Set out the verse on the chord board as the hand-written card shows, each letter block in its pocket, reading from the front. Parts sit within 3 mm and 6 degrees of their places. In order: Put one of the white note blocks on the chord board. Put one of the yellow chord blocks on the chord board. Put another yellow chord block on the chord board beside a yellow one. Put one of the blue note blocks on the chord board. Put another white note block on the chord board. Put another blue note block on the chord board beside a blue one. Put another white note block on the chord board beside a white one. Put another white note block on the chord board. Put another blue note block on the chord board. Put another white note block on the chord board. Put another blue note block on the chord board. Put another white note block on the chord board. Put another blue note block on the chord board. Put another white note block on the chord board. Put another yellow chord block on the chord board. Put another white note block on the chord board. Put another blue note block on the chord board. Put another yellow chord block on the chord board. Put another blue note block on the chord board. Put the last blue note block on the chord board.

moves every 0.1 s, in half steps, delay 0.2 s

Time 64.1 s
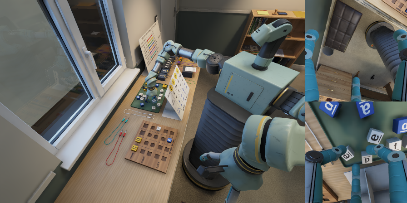C547 R486739475500600500592500539043t500470647i526515647m474515647e528635510 L544621279500600500441500581142t500582647i571459647m429459647e612582285

R508512527
hold
hold
hold
hold
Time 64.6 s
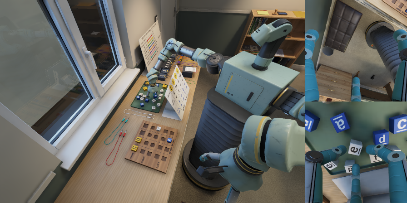C547 R488742486500600499592500539043t500470647i526515647m474515647e532634513 L544621279500600500441500581142t500582647i571459647m429459647e612582285

R502498500
R502504500502500500500
R504516497
R503526496
R505536495
R504536497
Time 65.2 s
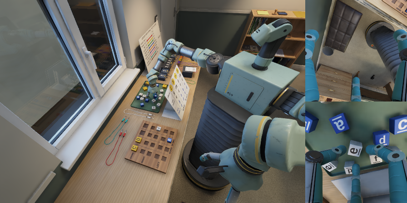C547 R488744486500600500592500539043t500470647i526515647m474515647e531634513 L544621279500600500441500581142t500582647i571459647m429459647e612582285

R504530499500500500500
R502520500
hold
hold
hold
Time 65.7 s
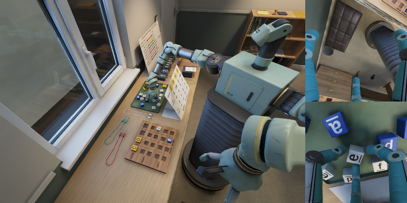C547 R488751486500600500592500539043t500470647i526515647m474515647e528638509 L544621279500600500441500581142t500582647i571459647m429459647e612582285

hold
hold
hold
R504496499
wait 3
Rt500505500i496498500m504498500
R502498500i495497500m505498500
R502500500t500505500m505498500
Rt500505500i495497500m505497500
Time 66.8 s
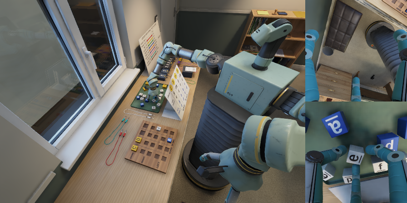C547 R488751486500600500592500539039t500473647i525514647m476514647e527638509 L544621279500600500441500581142t500582647i571459647m429459647e612582285

R504500499t500506500i499500500m505497500
R504496499t500503499i495497498m504497498
R504480499t500505497i491495496m508496496
R504460497t500504497i492495496m506497496
R500438484500502500500t500503498i494497498m505498498
R499430464500506500500
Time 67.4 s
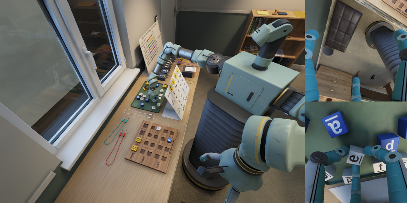C547 R488751486500600500592500539032t500477647i522512647m479512647e527638509 L544621278500600500441500581142t500582647i571459647m429459647e612582285

R498440426500514500500
R497458389500524500500
R494478362500532500500
R492490350500534500500t500504499i494496497
R494496347500536500500m506498498e429532421
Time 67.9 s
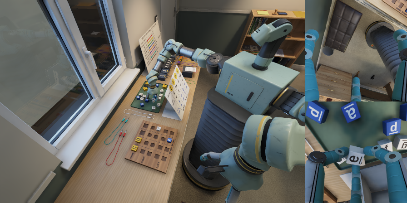C547 R488739476500600500595500532032t500476646i522512647m479512646e529635511 L545621279500600500441500581142t500582647i571459647m429459647e612582285

R494496347500536500500e428528411
R496496347500536500500
R496494347500536500500i493496498
R496496347500536500500
R494496347498536500500m507498498
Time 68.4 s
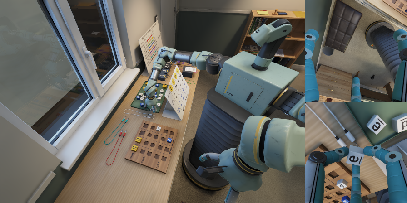C547 R485739443501600500600499506032t500477646i522512646m479512646e515642495 L544621279500600500441500581142t500582647i571459647m429459647e612582285

R494498347498536500500i493496497
R494496347498536500500t500505498
R496496347500536502500i492496497
R494496347500536502500
R496496347500536502500m507497497
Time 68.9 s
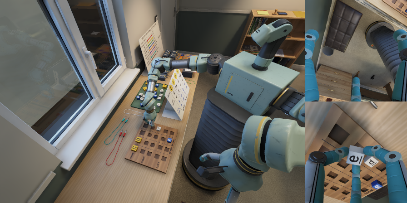C547 R483739410501600500598499479032t500477646i522512647m480512647e503649470 L544621278500600500441500581142t500582647i571459647m429459647e612582285

R494496349500536500500
R495498355500534500500
R496502363498530500500
R499508383498526502500
R500516405498520502500
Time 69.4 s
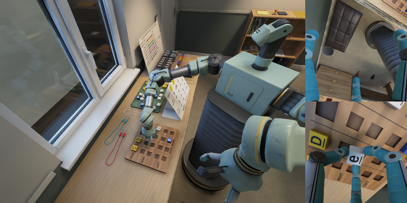C547 R481739377501600500589499454031t500477646i522512647m480512646e499655440 L544621278500600500441500581142t500582647i571459647m429459647e613581285

R498526438
R500530466
R501522490
R502510500500500500500
hold
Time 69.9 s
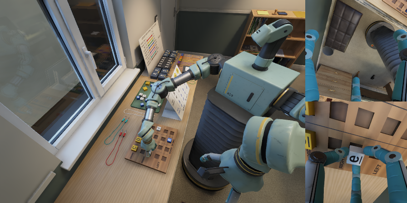C547 R480743357500600500582500442031t500477646i522512647m480512646e503659420 L545621278500600500441500581142t500582647i571459647m429459647e613581285

hold
hold
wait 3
R501496504
hold
hold
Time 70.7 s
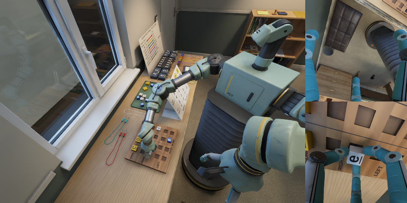C547 R480745357500600500582500442031t500477646i522512647m480512646e504661419 L545621278500600500441500581142t500582647i571459647m429459647e613581285

hold
R502502502502502498500
R502508502501502496500
R504512501
R503512504
R502510502
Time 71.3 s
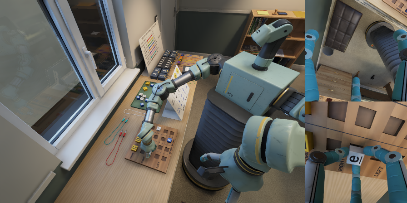C547 R479745357502600500581499442031t500477646i522512647m480512646e504661418 L545621278500600500441500581142t500582647i571459647m429459647e613581285

R502508502
R504504501
hold
hold
hold
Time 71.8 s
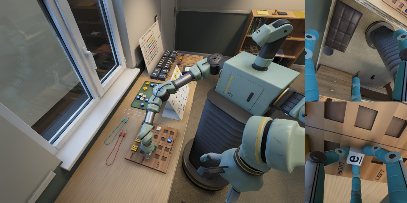C547 R479748357503600501581498442031t500477646i522512647m480512646e505663417 L545621278500600500441500581142t500582647i571459647m429459647e613581285

R502498502t500502500i496498499m503499499
Rt500501500i499500500m501500500
R502500502t500498500i501501500m499501500
Rt500497500i502501500m498501500
R502496502t500496500i503502500m497502500
R502488502t500496500i503502500m497502500
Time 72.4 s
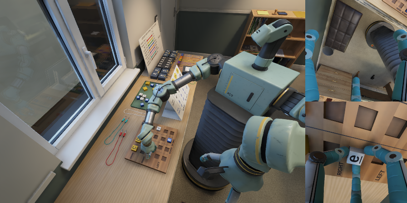C547 R479749357502600501581498442034t500475647i523513647m479513647e505663417 L545621278500600500441500581142t500582647i571459647m429459647e613581285

R502474502m497502500
R503460508t500498500
R504450532500498500500
R507448566500496500500m499500500
R506460606500492498500
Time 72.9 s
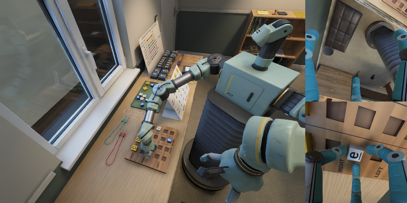C547 R479745357502600500581498442043t500471647i526515647m475515647e504661418 L545621278500600500441500581142t500582647i571459647m429459647e613581285

R508476636499488496500
R509488656499486496500
R509494662499486496500e499476643
R511498662499486496500
R511498662499486496500
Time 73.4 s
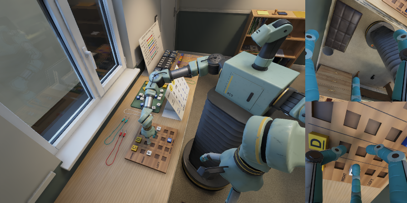C547 R481738382503600500585497448043t500470647i526515647m474515647e500655442 L545621278500600500441500581142t500582647i571459647m429459647e613581285

R513498662499486496500
R511498662500486498500
R513496662500486498500
R513498662500484498500
R515496661499484496500
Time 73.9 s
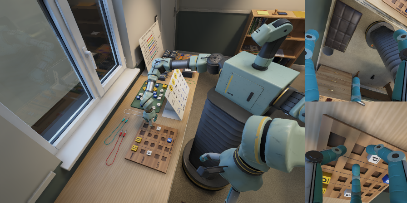C547 R483739418505600500590495457043t500470647i526515647m474515647e504649474 L544621279500600500441500581142t500582647i571459647m429459647e613581285

R515496659499486496500
R517496659497486496500
R517498659498486498500
R519498661498486498500
R519496661500486498500
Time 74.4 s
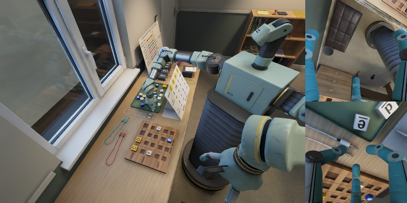C547 R486739453508600499594492467043t500470647i526515647m474515647e517642498 L544621279500600500441500581142t500582647i571459647m429459647e612581285

R519496657500486498500
R517498647500486498500
R517502631500488498500
R514506609500490498500
R510512579
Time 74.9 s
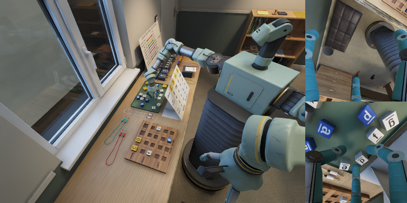C547 R490739486510600499597490478043t500470647i526515647m474515647e530634512 L544621279500600500441500581142t500582647i571459647m429459647e612582285

R507516556
R506512527
hold
hold
hold
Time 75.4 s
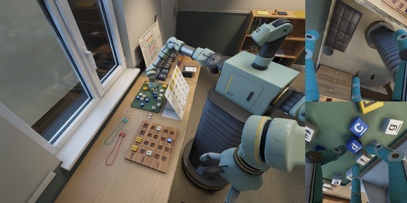C547 R492742501511599499598489481043t500470647i526515647m474515647e533632514 L544621279500600500441500581142t500582647i571459647m429459647e612582285

R502496500
hold
R502504500500498500500
R501516496498498500500
R503528496498496500500
R504536497
R504536497
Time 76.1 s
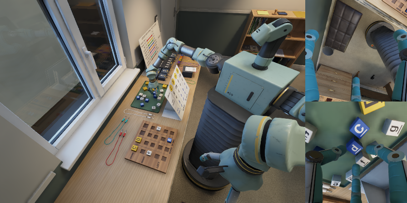C547 R492744501511599499598489482043t500470647i526515647m474515647e533633514 L544621279500600500441500581142t500582647i571459647m429459647e612582285

R504532499
R502520500
hold
hold
hold
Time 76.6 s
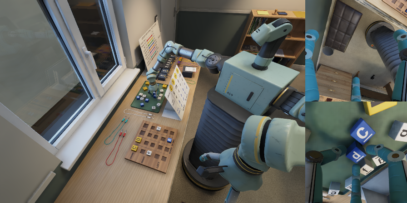C547 R492751501511599499598489483043t500470647i526515647m474515647e530637511 L544621279500600500441500581142t500582647i571459647m429459647e612582285

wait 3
R502498498
hold
hold
R504496497
hold
hold
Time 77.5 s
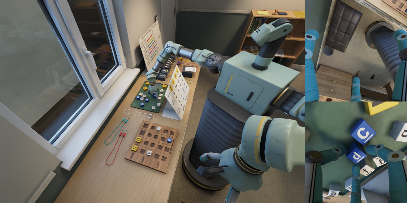C547 R492751500511599499598489483043t500470647i526515647m474515647e529637511 L544621279500600500441500581142t500582647i571459647m429459647e612582285

Rt500505500i495497500m505497500
R504498501
R504500501t500505500i494497500
Rt500505500i494497499m505497500
Rt500501500i497498500m501500500
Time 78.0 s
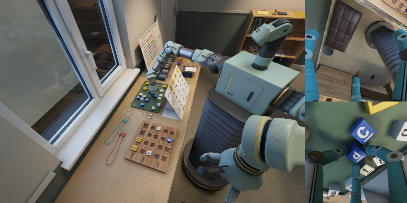C547 R492751500511599499598489483037t500474647i523513647m477513647e529637511 L544621279500600500441500581142t500582647i571459647m429459647e612582285

R502496500t500503499i495497498m505497498
R502478500t500506497i492495496m509495496
R501458496t500505498i493496497m507496497
R499434478t500504499i495498498m506497498
R500428454
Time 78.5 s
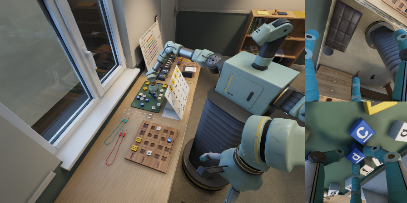C547 R492750500511599499598489483032t500476647i520511647m479512647e529637511 L544621279500600500441500581142t500582647i571459647m429459647e612582285

R496440410
R495462374500498500500t500504498
R492482348
R493492340500496500500
R492496336e435540436
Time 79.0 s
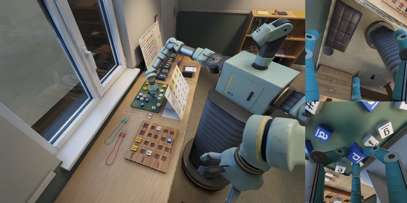C547 R491739484510599499598490483032t500476647i521512647m479512647e532633513 L545621279500600500441500581142t500582647i571459647m429459647e612582285

R492498336
R494496335500498500500
R499496337500496500500
R505496338
R511496337
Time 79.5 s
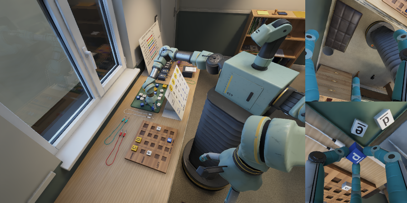C547 R488739449511599499598489485032t500476646i521512647m479512647e519641500 L544621279500600500441500581142t500582647i571459647m429459647e612582285

R523496340500498500500
R535496340500496500500e450530380
R548496344e458528378
R556496345e463524370
R562498347498498500500e473528368
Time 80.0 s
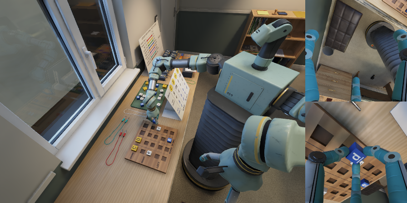C547 R491738414511599500599489488032t500476646i521512647m479512647e506649478 L544621278500600500441500581142t500582647i571459647m429459647e612582285

R563498348
R561498353500496500500
R560500361m506496497
R552506378
R545516399
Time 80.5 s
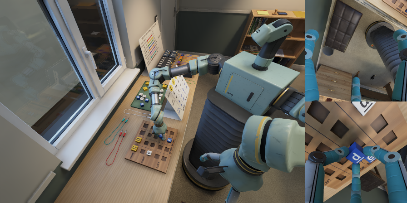C547 R503739381511599500599489490032t500476646i521512647m479512647e500654450 L544621278500600500441500581142t500582647i571459647m429459647e613581285

R530526434
R519532463498498500500
R508524487
Ri494498498
hold
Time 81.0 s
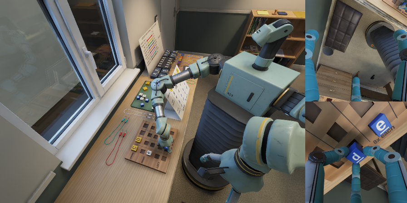C547 R511744363511599500599489490032t500476646i521512647m479512646e502660430 L545621278500600500441500581142t500582647i571459647m429459647e613581285

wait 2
Rm507496497
hold
R501498504t500505498m507495497
hold
Ri493497497
hold
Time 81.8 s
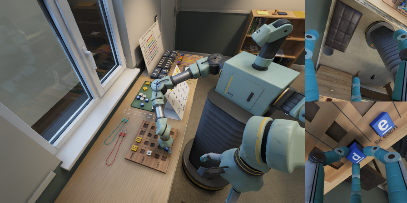C547 R511745363511599500599489491032t500476646i520512647m479512646e502661429 L545621278500600500441500581142t500582647i571459647m429459647e613581285

hold
R502502502502500502500m508496497
R500506502
R502510502504500501500
R502510502502500502500
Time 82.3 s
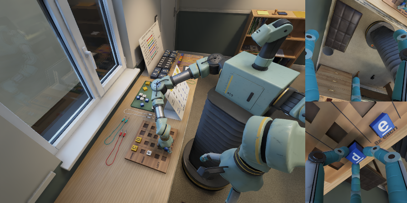C547 R511745363511599500599489491032t500476646i520512647m478511646e502661430 L545621278500600500441500581142t500582647i571459647m429459647e613581285

R502510502
R502508502
hold
hold
hold
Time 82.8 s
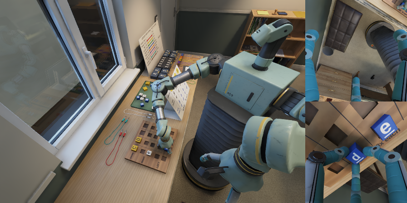C547 R510748363510600502599490491032t500476646i520512647m479512646e503662428 L545621278500600500441500581142t500582647i571459647m429459647e613581285

R502500500t500504499i495498499m506497498
Rt500501500i498499500m502499500
R502502502t500499500i501500500m499500500
R500500502t500498500i502501500m498501500
R500496502t500497499i503502499m497502499
R500488502t500496500i503502500m497502500
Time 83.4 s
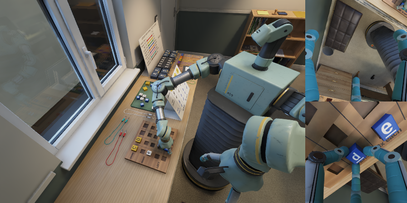C547 R511748363510600502599491491033t500475647i521512647m478512647e503663428 L545621278500600500441500581142t500582647i571459647m429459647e613581285

R502474502i504502500
R501462506
R492452527
R479452557500502500500t500499500
R464462596498504498500m500501500
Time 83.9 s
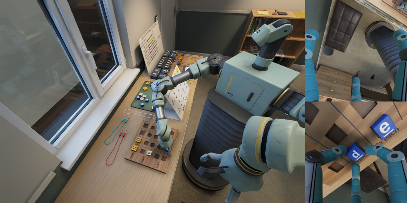C547 R510745363510600501599491491042t500471646i525514647m474514647e502661429 L545621278500600500441500581142t500582647i571459647m429459647e613581285

R454476623498506498500
R446490642497508496500
R443496649497508496500
R443498651498508498500
R445496648498506498500
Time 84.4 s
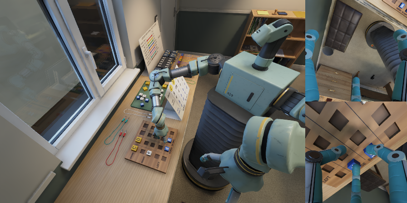C547 R503739383510599500599490488043t500470646i526515647m474515647e500655449 L545621278500600500441500581142t500582647i571459647m429459647e613581285

R449498650500506498500
R453498651500508498500
R468498654500508498500
R484496657498508498500
R505496657498506498500
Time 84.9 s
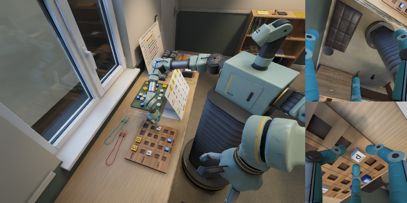C547 R491739416512599498598488483043t500470646i526515647m474515647e506650477 L544621279500600500441500581142t500582647i571459647m429459647e613581285

R521496657498508498500
R534498649498508498500
R541500640
R540502620500504498500
R535506600500504498500
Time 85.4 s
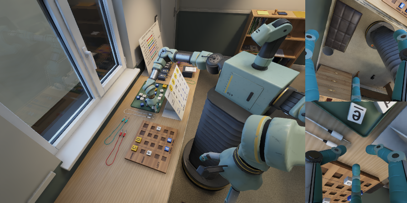C547 R492739450514599495596486477043t500470646i526515647m474515647e519642500 L544621279500600500441500581142t500582647i571459647m429459647e612582285

R528512573
R521516552
R514512526
hold
hold
